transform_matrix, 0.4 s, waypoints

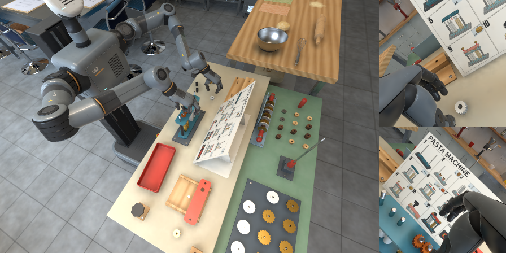R 563 -13 221, 0 0 -100, 98 18 0, 69, tips 17 4 124, 27 90 125, 6 90 125, -13 40 67. L 584 294 65, -1 0 -100, -99 -13 1, 37, tips 17 -20 124, 26 -74 124, 6 -74 124, -13 -41 67. Base. Camera 816 -445 857, -27 46 -85, 90 43 -5
right matrix: -0.179 0.984 -0.004 0.563 0.984 0.179 0.003 -0.013 0.003 -0.003 -1.000 0.221; gripper: 0.069; thumb: 0.017 0.004 0.124; index: 0.027 0.090 0.125; middle: 0.006 0.090 0.125; ring: -0.013 0.040 0.067
left matrix: 0.128 -0.992 -0.008 0.584 -0.992 -0.128 -0.003 0.294 0.002 0.008 -1.000 0.065; gripper: 0.037; thumb: 0.017 -0.020 0.124; index: 0.026 -0.074 0.124; middle: 0.006 -0.074 0.124; ring: -0.013 -0.041 0.067
base: 0.000 0.000 0.000

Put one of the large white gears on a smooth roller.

right matrix: -0.130 0.991 -0.006 0.620 0.991 0.130 0.004 -0.088 0.005 -0.006 -1.000 0.225; gripper: 0.070; index: 0.028 0.090 0.125
left matrix: 0.127 -0.992 0.004 0.590 -0.992 -0.127 0.001 0.282 0.000 -0.004 -1.000 0.047; gripper: 0.038; middle: 0.006 -0.073 0.124
